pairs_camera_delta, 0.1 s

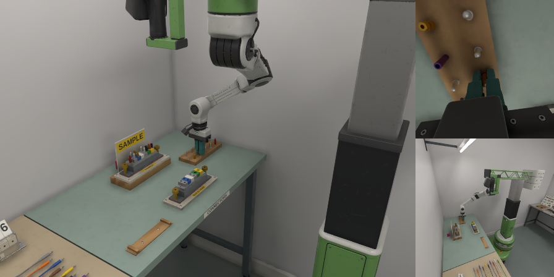R -36 63 1695, 1 90 43, 82 24 -53, 10. Base. Camera 1614, -1 -90 -43

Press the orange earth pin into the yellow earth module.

position x=+0 y=-3 z=-1 grip=-10 | base forward=+0 left=+0 turn_left=+0.0
